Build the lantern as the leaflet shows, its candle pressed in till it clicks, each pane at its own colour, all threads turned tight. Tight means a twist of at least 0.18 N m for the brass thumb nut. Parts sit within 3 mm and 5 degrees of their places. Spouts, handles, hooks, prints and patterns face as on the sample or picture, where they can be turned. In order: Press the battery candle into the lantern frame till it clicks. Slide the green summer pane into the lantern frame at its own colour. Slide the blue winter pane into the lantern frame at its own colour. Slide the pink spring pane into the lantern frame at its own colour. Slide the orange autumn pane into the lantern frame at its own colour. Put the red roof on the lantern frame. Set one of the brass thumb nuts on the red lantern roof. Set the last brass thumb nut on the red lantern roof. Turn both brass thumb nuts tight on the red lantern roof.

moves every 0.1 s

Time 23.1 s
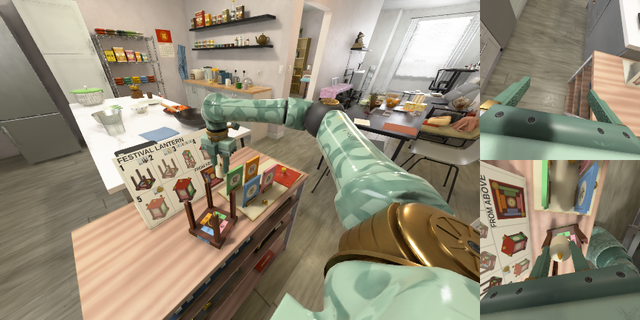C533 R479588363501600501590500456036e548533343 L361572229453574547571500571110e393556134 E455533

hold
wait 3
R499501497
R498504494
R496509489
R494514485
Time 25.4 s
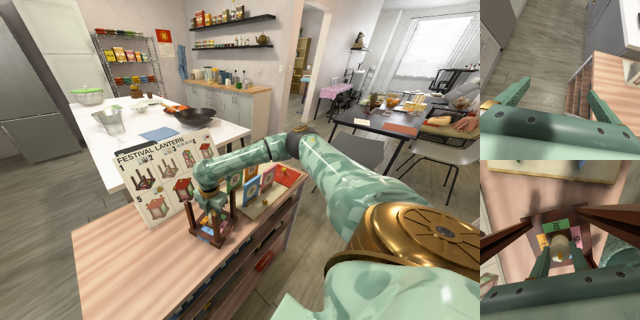C533 R471629344501600502589500455036e539550344 L361572228453574547571500571110e393555134 E455533

R500508500
R501509500
R501510500
R501513500
R501516501
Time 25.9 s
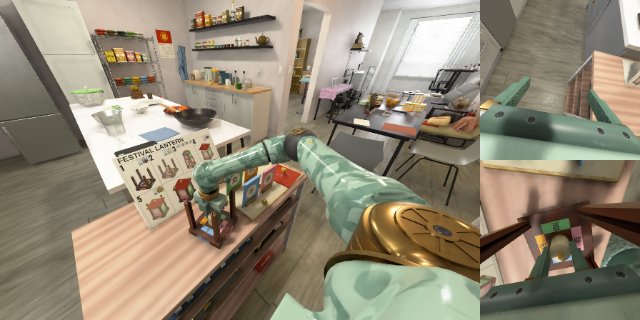C533 R471632345501600501589500455036e538552345 L361572229453574548571500571110e392556135 E455533

R501517501
R501518501
R501519501
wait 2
R501517501
R501515501
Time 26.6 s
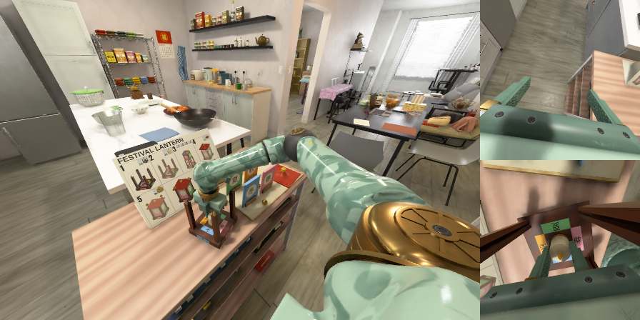C533 R470632345501600502589500455036e538552345 L361572229453574548571500571110e392556135 E455533

R501511501
R501506501
R501502501
R501498500
R500495500
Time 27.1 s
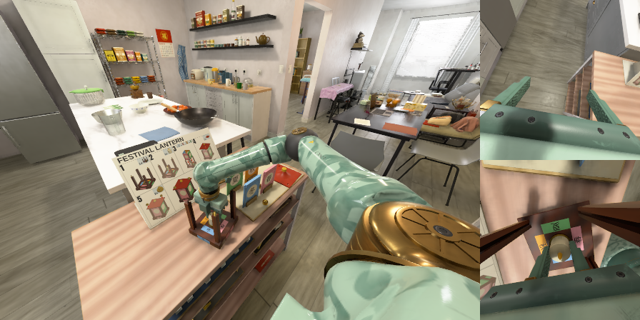C533 R471631344501600502589500455036e539551344 L361572228453574547571500571110e393555134 E455533

R500494500
R500494500
hold
hold
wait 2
R500499499
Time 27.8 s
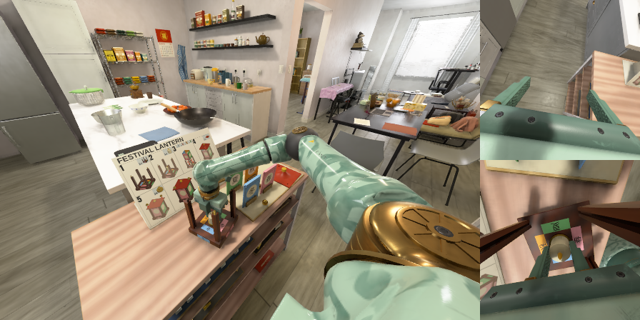C533 R471630344501600502589500455036e539551344 L361572228453574547571500571110e393555134 E455533

R500501499
R500502500
R500501500500500500513
hold
R501499499
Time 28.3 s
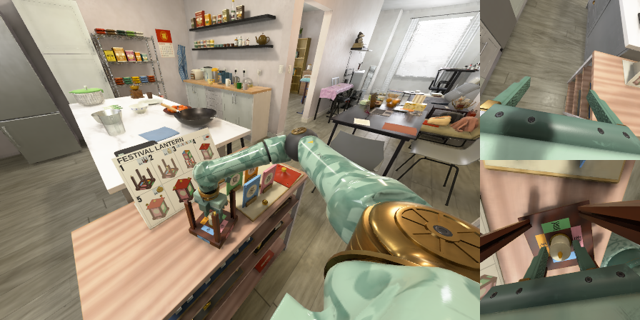C533 R471631344501600502589500455049e539551344 L361572228453574547571500571110e393555134 E455533

hold
hold
hold
hold
R500495500
R500489500
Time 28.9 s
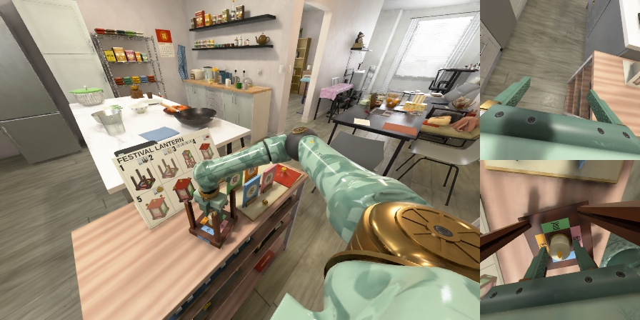C533 R471630344501600502589500455049e539551344 L361572228453574547571500571110e393555134 E455533

R500480500
R501471499
R500461499e505478500
R500455500e504476500
R500453500e504474499
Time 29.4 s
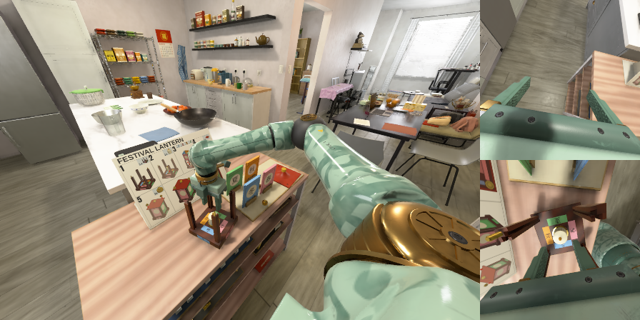C533 R471611344500600502589501455049e541542344 L361572229453574547571500571110e393555135 E455533

R500454499
R500452499
R501454501
R503461507502501498500
R506471514505503497497
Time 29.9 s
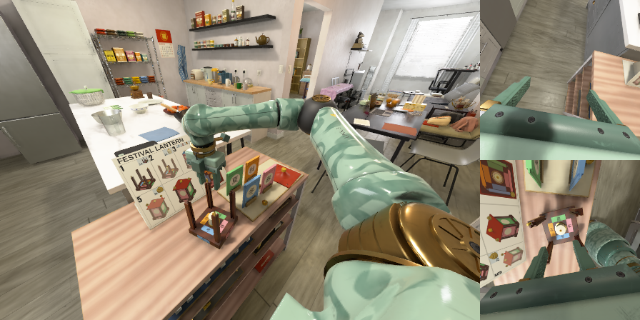C533 R472589346502600504589500454048e543531343 L361573229453574547571500571110e393556135 E455533

R511484523509506494500
R514494531512508492492
R516499535514508492500
R516499536515508492500
R516499535514508491500
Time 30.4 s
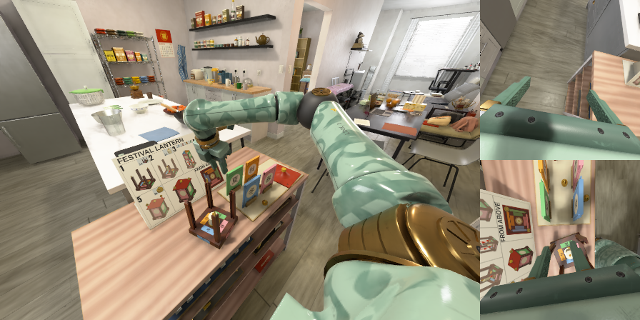C533 R479586363517595525582501442038e542527342 L361573229453574547571500571110e393556134 E455533

R516499534514508491500
R517500534514508492500
R517502534514507492500
R516512532514507492500
R514522529513507492500
